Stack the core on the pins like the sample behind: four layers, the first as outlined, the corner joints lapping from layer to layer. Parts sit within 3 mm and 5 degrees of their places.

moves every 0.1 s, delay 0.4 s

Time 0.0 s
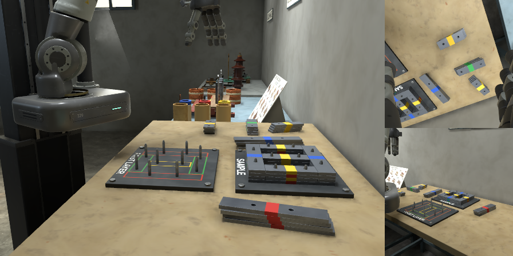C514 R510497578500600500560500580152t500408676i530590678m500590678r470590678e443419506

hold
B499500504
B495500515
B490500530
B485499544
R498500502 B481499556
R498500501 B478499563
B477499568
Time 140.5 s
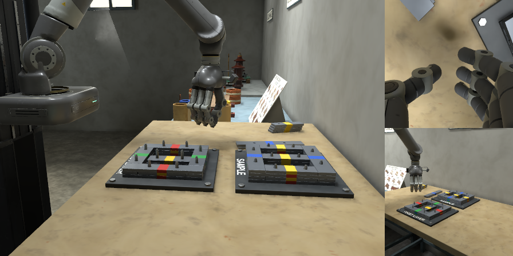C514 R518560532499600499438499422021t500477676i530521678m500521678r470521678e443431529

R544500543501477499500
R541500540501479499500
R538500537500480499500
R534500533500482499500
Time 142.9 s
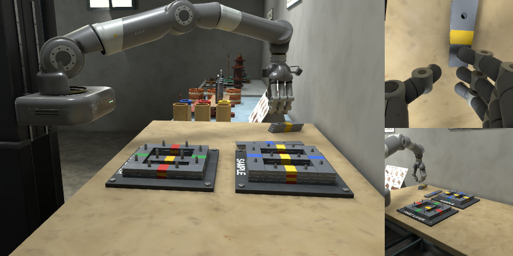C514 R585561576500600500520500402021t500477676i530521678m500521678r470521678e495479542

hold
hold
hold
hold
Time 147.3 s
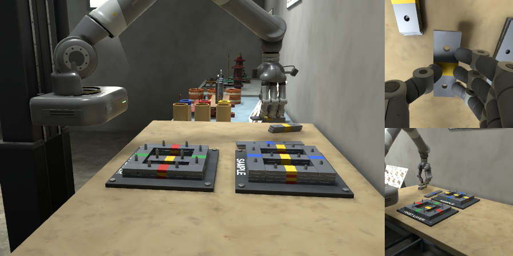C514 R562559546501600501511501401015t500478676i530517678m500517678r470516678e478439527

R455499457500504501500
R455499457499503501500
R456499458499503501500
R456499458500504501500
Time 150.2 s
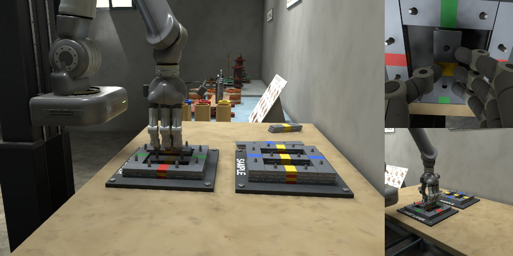C514 R483565472500600500489500401015t500478676i530517678m500517678r470516678e435414501

hold
hold
R500502500t500521491i500490496m500490496r500490496
R500501500t500513495i500496498m500496498r500496498
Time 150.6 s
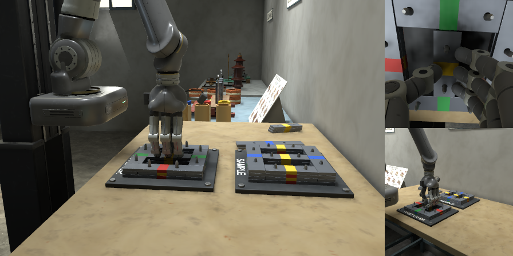C514 R483569473500600500489500401015t500478676i530517678m500517678r470516678e439415500

Rt500503499i500502500m500502499r500502499
R500499500t500499500i500504500m500504500r500505500
R499493500i500504500m500504500r500505500
R500486500t500498500
R502481501i500501500r500501500
R506479504
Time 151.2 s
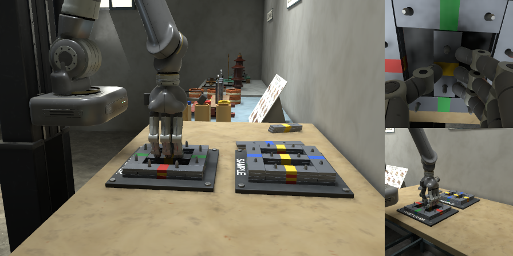C514 R483569473500600500489500401016t500479676i530519678m500518678r470518678e439416500

R516485510500499500500
R527494516
R538499524500498501500
R547500529500497500500
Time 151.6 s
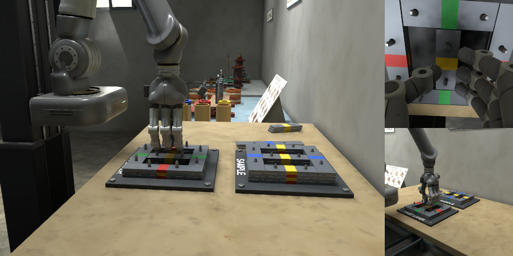C514 R484561473500600500489500401021t500477676i530521678m500521678r470521678e431414502

R551500532500497500500
R553500533501497500500
R554500533501497499500
R554500533500498499500
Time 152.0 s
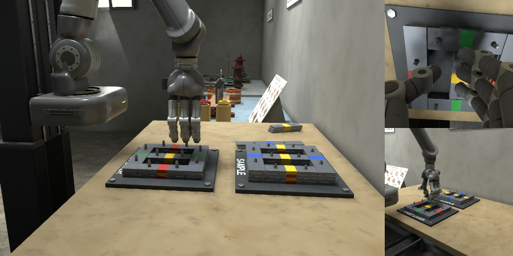C514 R500560483500600500492500400021t500477676i530521678m500521678r470521678e439415504

R554500534500498499500
R554500534501497499500
R553500533501497499500
R552500532500497499500
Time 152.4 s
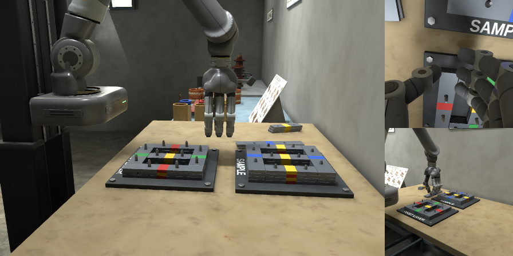C514 R524560497499600500496500400021t500477676i530521678m500521678r470521678e455421509

R547500529
R539502523500498499500e524520506
R527508516
R516514509501499499500
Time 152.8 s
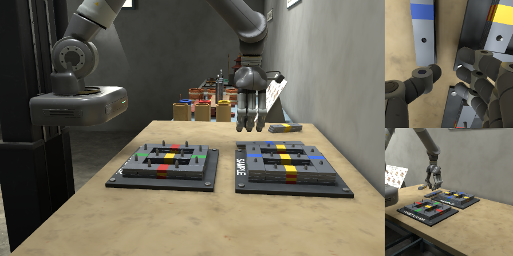C514 R548560512499600500500500400021t500477676i530521678m500521678r470521678e470431515

R508515505
R502512501
R499507499
hold
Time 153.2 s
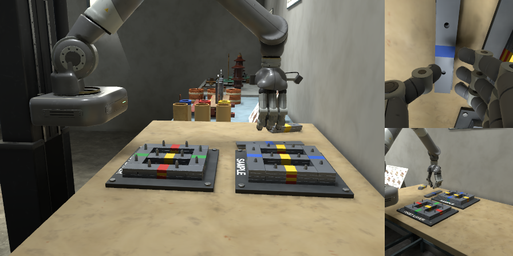C514 R561563520499600500502500400021t500477676i530521678m500521678r470521678e480439518

hold
hold
R501503500500502500500
R503507500500503500500
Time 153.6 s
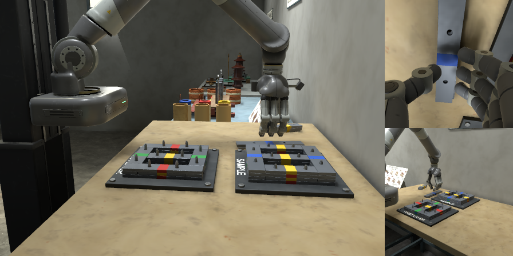C514 R562567520500600500502500400021t500477676i530521678m500521678r470521678e481440518

R502513501500502500500
R501517500
R500515500
R500510500
hold
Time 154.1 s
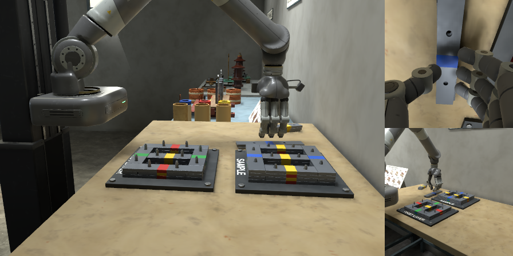C514 R563569520500600500500500400021t500477676i530521678m500521678r470521678e483442518

hold
hold
hold
Rt500504500i500496500m500496500r500496500
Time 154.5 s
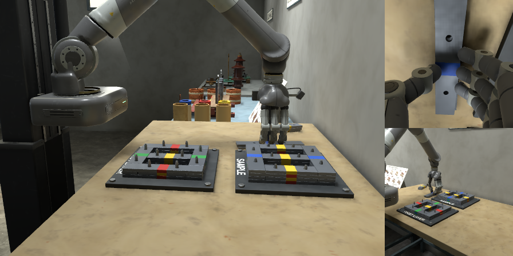C514 R563574520500600500499500400021t500477676i530521678m500521678r470521678e485444519

Rm500495500r500495500
Rt500505500i500495500r500495500
Rt500505500i500495500m500495500r500494500
Rt500499500i500500499m500499500r500494500
Rt500501499i500499499r500499499
Rt500509497i500495498m500495498r500495498
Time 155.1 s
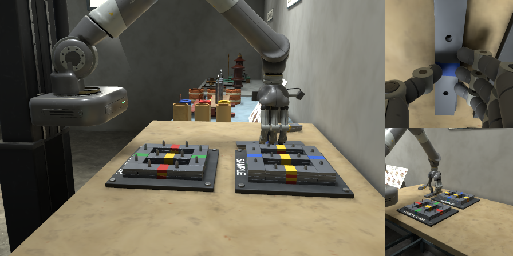C514 R563574520500600500499500400016t500479676i530519678m500518678r470519678e485444519

Rt500517493i500491497m500492496r500491496
Rt500523490i500488496m500488495r500488495
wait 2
R500496501
R500489501
R499474499
R496464497500498500500
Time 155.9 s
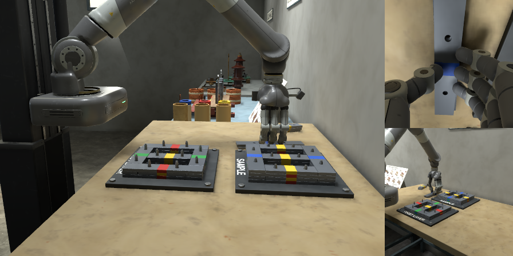C514 R563574520500600500499500400015t500479676i530518678m500518678r470518678e485444519

R489465491500493500500
R482475484500487500500
R472486475500480500500
R464494468500474500500
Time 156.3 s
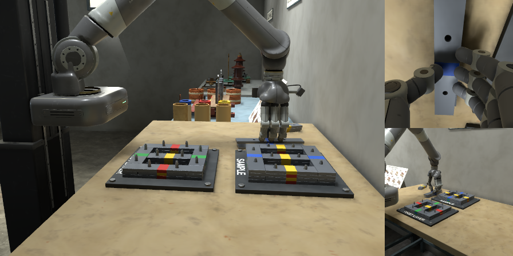C514 R562567520500600500500500400015t500479676i530518678m500518678r470518678e481440518

R459498464500470500500
R456498462500468501500
R454498461500468501500
R455498462500468501500
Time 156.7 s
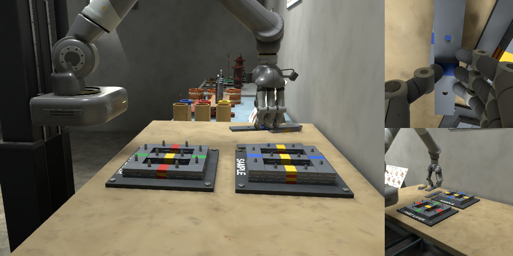C514 R552559512500600500524500403015t500479676i530518678m500518678r470518678e470430511

R455498462500467501500
R455498462500468501500
R457499464500470501500
R461499467500472501500
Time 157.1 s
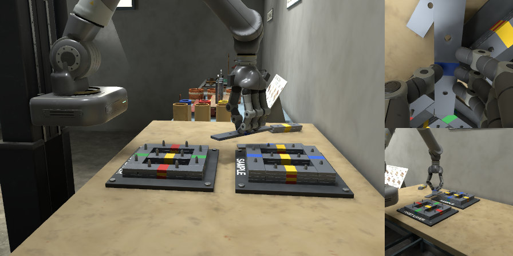C514 R532559495500600500567500426015t500479676i530518678m500518678r470518678e457423502

R469498474500477501500
R478499481500484500500
R488502489500491500500
R495504495500496501500
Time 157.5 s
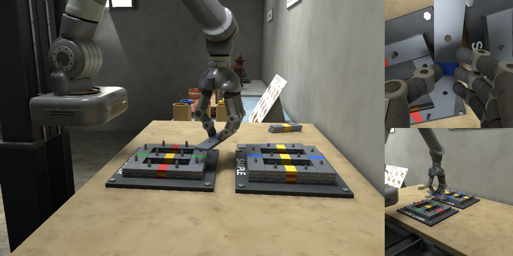C514 R513559479500600500594500466015t500479676i530518678m500518678r470518678e445418496

R499502498
hold
hold
hold
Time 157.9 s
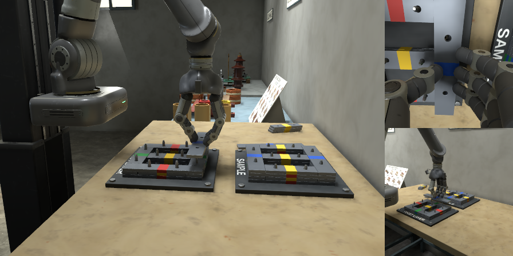C514 R504560472501600500599499487015t500479676i530518678m500518678r470518678e442417494

R500501500
R499502500
R499504500500499500500
R500506500
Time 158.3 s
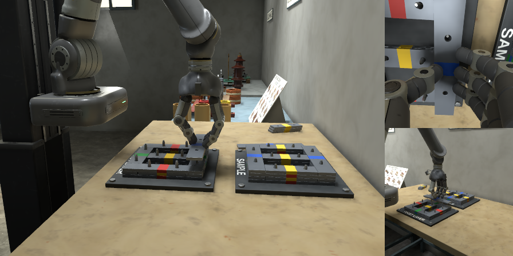C514 R504560471500600500599500488015t500479676i530518678m500518678r470518678e442417494

R501510500
R501512500
R501510500
R500505500
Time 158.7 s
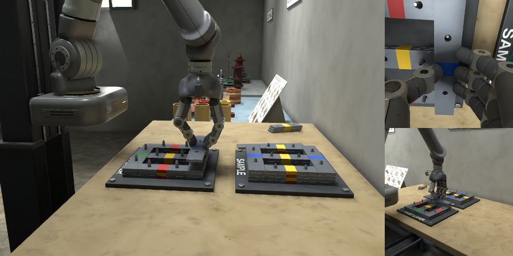C514 R504562471500600500599500489015t500479676i530518678m500518678r470518678e444418493

R500501500
hold
hold
R500502500t500520491i500490496m500490496r500489496
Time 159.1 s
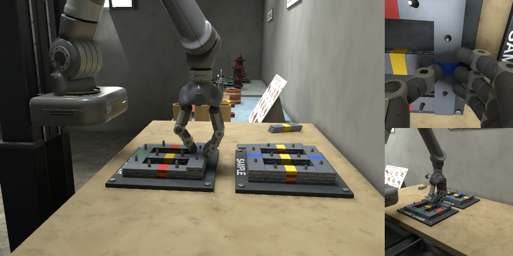C514 R504567471500600500599500488015t500479676i530518678m500518678r470517678e448419492

Rt500512495i500495498m500495498r500495498
R500501500t500502499i500501500m500501500r500501500
R500500500t500498500i500503500m500503500r500503500
R500494500i500504500m500504500r500504500
R501487501t500497500i500503500m500503500
R503484504500502500500t500499500i500501500
R507484509500503500500
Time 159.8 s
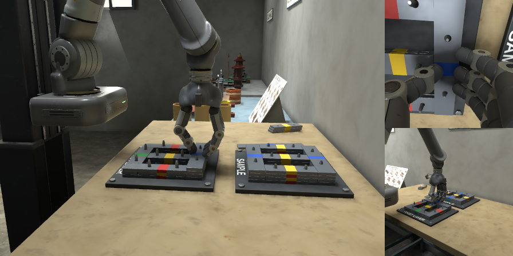C514 R504567471500600500599500488016t500479676i530518678m500518678r470518678e448419492

R515490518500506500500
R523497528500510500500
R531500538500513501500
R537500544500515500500
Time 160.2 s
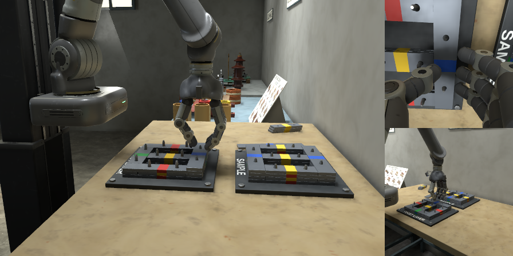C514 R506561473500600500599500486021t500477676i530521678m500521678r470521678e444418495

R540500547500516500500
R539500548500517500500
R540500548500517499500
R540500548500516499500
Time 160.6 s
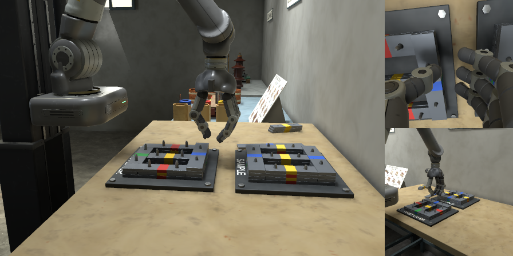C514 R519560489500600500595500467021t500477676i530521678m500521678r470521678e451420499

R539500547501516499500
R539500547501517499500
R540500548500517499500
R540500548500516499500
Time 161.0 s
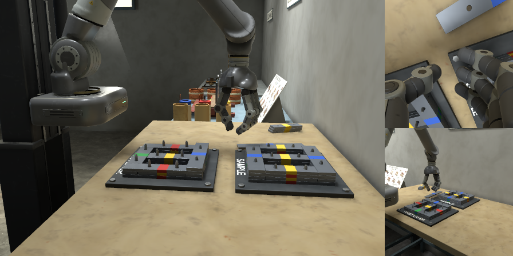C514 R537560510499600499583500444021t500477676i530521678m500521678r470521678e463426507

R540500548501516499500e526525522
R540500547501517499500e526528523
R540500547500517499500e525531526
R539500547500516499500e524535528
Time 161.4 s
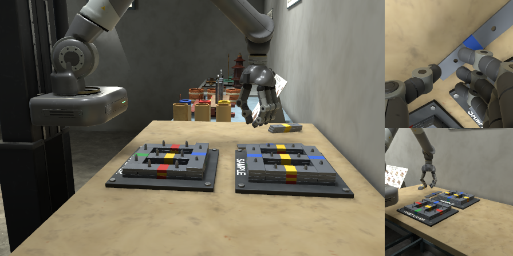C514 R555560531499600499566500425021t500477676i530521678m500521678r470521678e475435518

R537500545500515499500
R535500542501514499500
R531500537501513499500
R526500530500511499500
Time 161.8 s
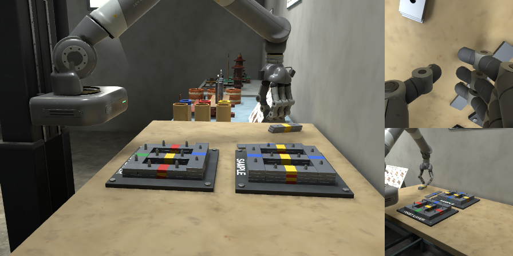C514 R573560552499600499544500410021t500477676i530521678m500521678r470521678e487449529

R522501524500508499500
R516505518501506499500
R510509510501504499500
R505511504
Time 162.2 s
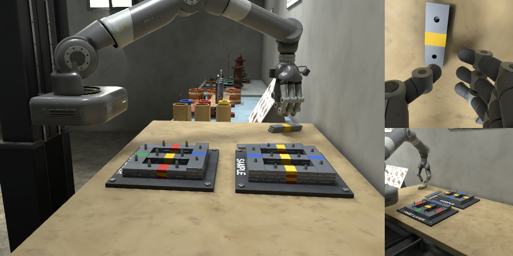C514 R587560568499600499525500403021t500477676i530521678m500521678r470521678e496469539

R502509501
R500505500
hold
hold
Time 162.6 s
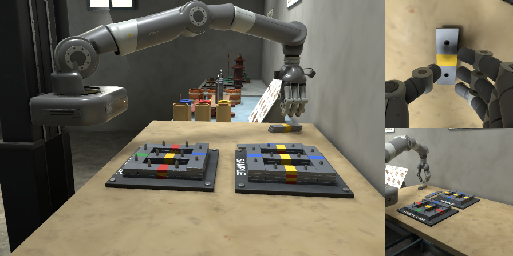C514 R592564574499600500519500402021t500477676i530521678m500521678r470521678e500481542

hold
R499503499500498500500
R497507499500497500500
R498513500
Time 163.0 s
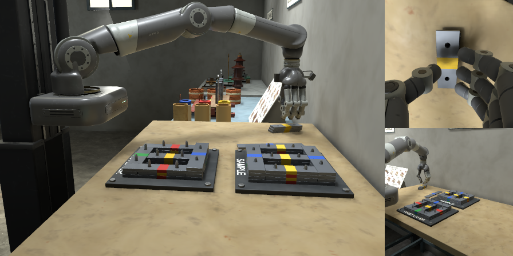C514 R592565574500600500519500402021t500477676i530521678m500521678r470521678e500481542

R499516500500499500500
R500515500
R500510499
hold
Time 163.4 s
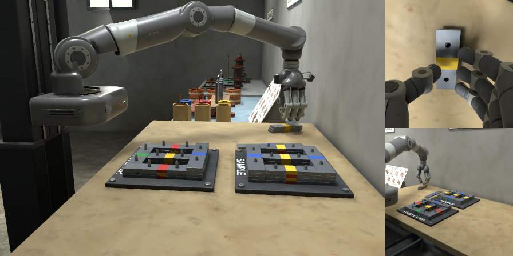C514 R591568574500600500522500402021t500477676i530521678m500521678r470521678e500481542

hold
R500502500
hold
Rt500504500i500496500m500496500r500496500
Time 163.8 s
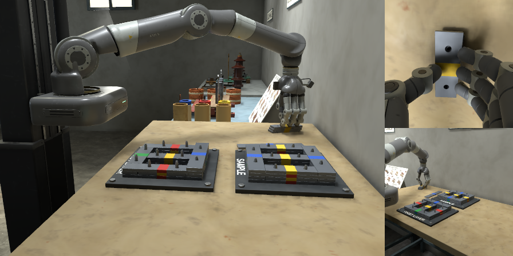C514 R591572574500600500522501403021t500477676i530521678m500521678r470521678e500482542

Rt500505500i500495500m500495500r500495500
Rt500505500r500495500
Rt500505500i500494500m500495500r500494500
Rt500500499i500499500m500499500r500494500
Rt500505498i500497499m500497499r500497499
R499503500500500500500t500513495i500494497m500494497r500494497
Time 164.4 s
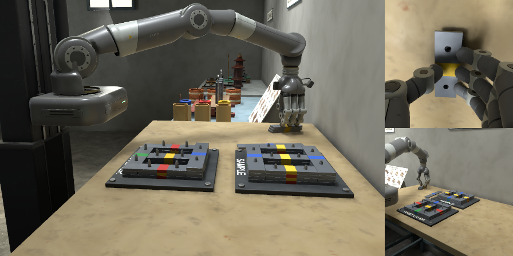C514 R591572574500600500522500403015t500479676i530518678m500518678r470518679e500482542

R499503501t500521491i500490496m500490496r500490495
Rt500523490i500488495m500488495r500488495
hold
hold
R500496500
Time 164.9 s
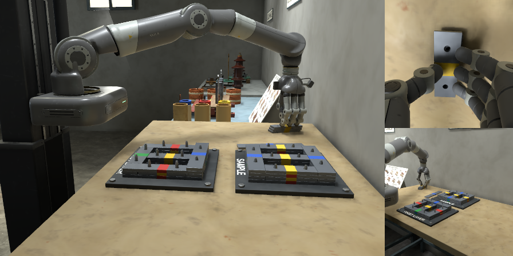C514 R591572574500600500522500403015t500479676i530518678m500518678r470518678e500482542

R499489500
R498475499e497486495
R495466496
R490470488500502500500
R482482480500503500500
R474491473500503500500
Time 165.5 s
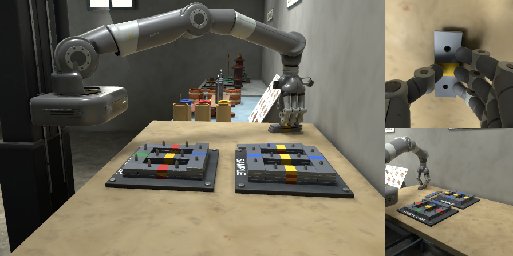C514 R591569574500600500522500403015t500479676i530518678m500518678r470518678e499479541

R469495468500503500500
R464498463500504501500
R460499458500505501500
R457499455500506501500
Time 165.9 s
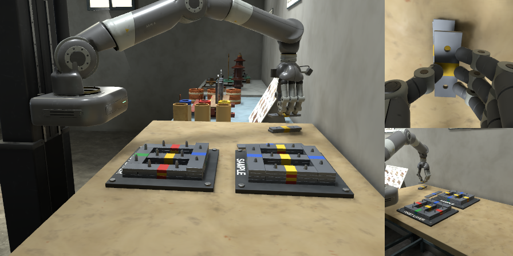C514 R585559567500600500520500402015t500479676i530518678m500518678r470518678e493461537

R456498455500506501500
R457499455499505501500
R457499455499505501500
R457499455500505501500
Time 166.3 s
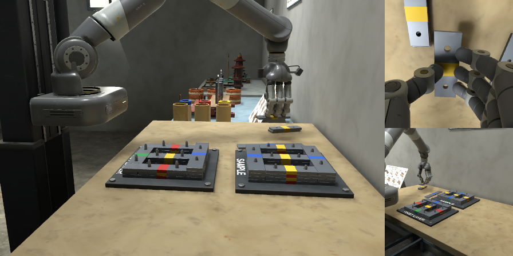C514 R568559551501600501513501401015t500479676i530518678m500518678r470518678e481442528

R457499455500505501500
R457499455499505501500
R457499456499506501500
R457499456500506501500
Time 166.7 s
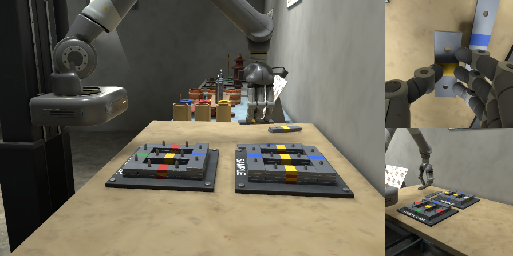C514 R549559531501600501505500400015t500479676i530518678m500518678r470518678e468429519

R458499456500505501500
R462499460499504501500
R467499466499504501500
R476499476500503501500
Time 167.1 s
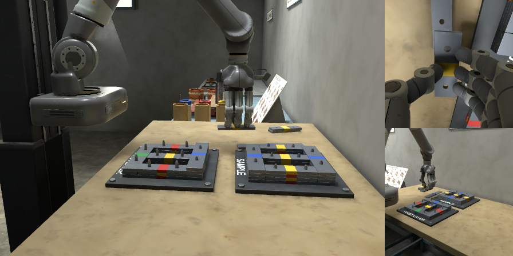C514 R529559511501600500496500400015t500479676i530518678m500518678r470518678e455421512

R486499484500502501500
R493499492
hold
hold
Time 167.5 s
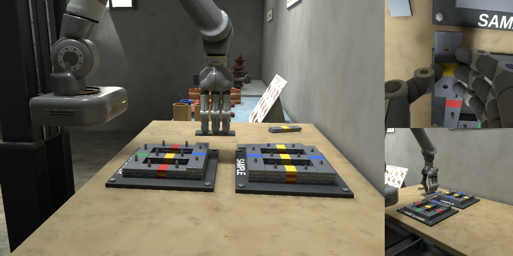C514 R513559495500600500489500401015t500479676i530518678m500518678r470518678e446417507

hold
B498500500
B489500500
B475500500
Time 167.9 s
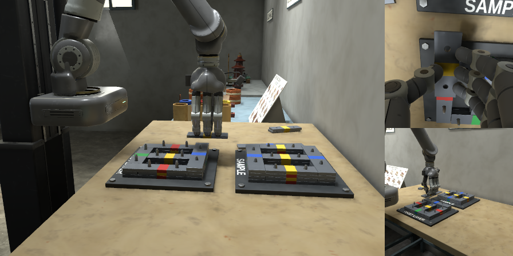C514 R510559492500600500488500401015t500479676i530518678m500518678r470518678e445417507

B461500500
B454500501
B455500501
B465500500
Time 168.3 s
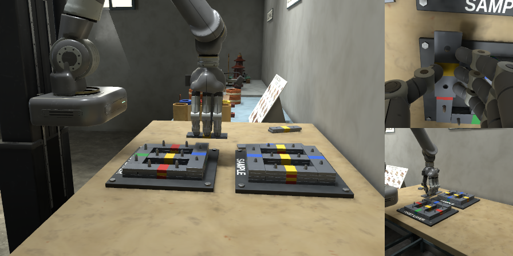C514 R508559492499600500488500401015t500479676i530518678m500518678r470518678e440417507

B480500500
R502500499
hold
hold
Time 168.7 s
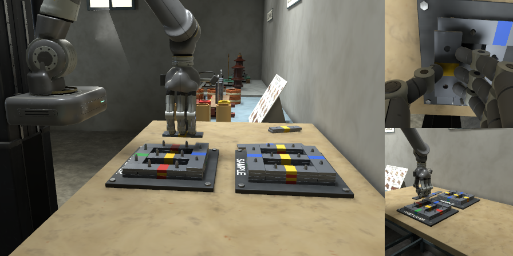C514 R488559495500600500488500401015t500479676i530518678m500518678r470518678e421417510

hold
hold
hold
R502501499
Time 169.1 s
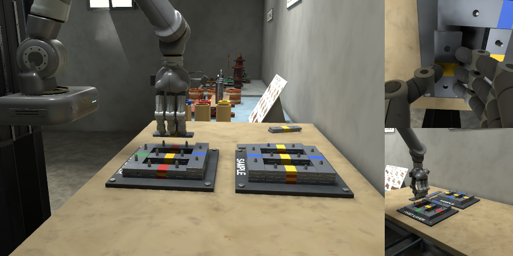C514 R485559495500600500488500401015t500479676i530518678m500518678r470518678e420417510

R502503499
R502505499
R501506500
R500506500
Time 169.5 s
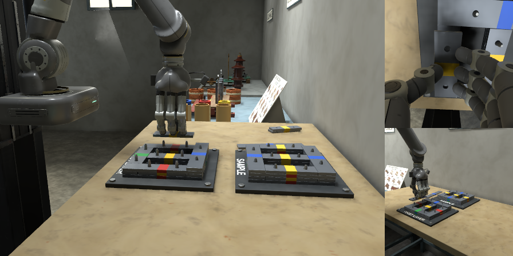C514 R485559495500600500488500401015t500479676i530518678m500518678r470518678e420417510

R499507500
R499510500
R500512500
R500509500
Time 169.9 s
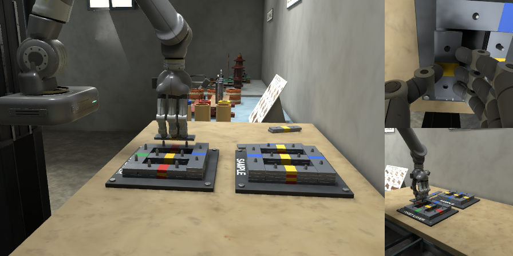C514 R486562495500600500488500401015t500479676i530518678m500518678r470518678e423418510

R500505500
hold
hold
Rt500521491i500490496m500490496r500489496
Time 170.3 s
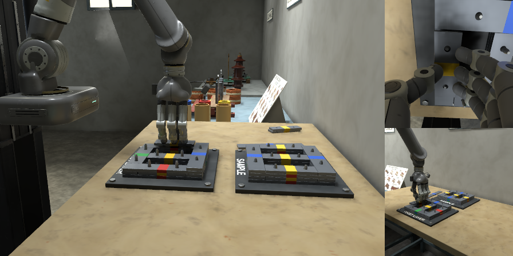C514 R486567495499600500488500401015t500479676i530518678m500518678r470518678e427420510

Rt500512495i500495498m500495498r500495498
Rt500501498i500501499m500501499r500501499
R499499500t500498500i500503500m500503500r500503500
R499493500t500497500i500503500m500503500r500503500
R501487500
R505484502
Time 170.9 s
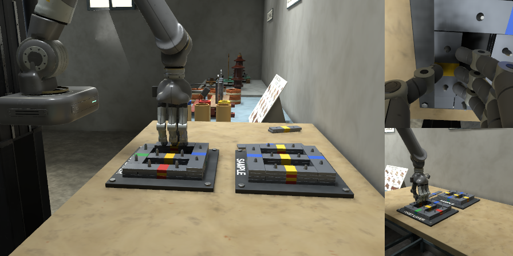C514 R486567495500600500488500401016t500479676i530518678m500518678r470518678e427420510

R511484504
R523490508
R535497512500499500500
R548501516500497500500
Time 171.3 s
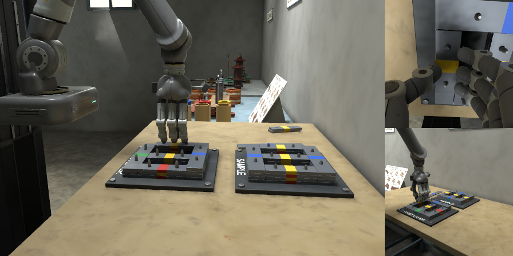C514 R487562495500600500488500401021t500477676i530521678m500521678r470521678e424419510

R556500519500497500500
R558500520500498500500
R559500521500498499500
R559500521500497499500
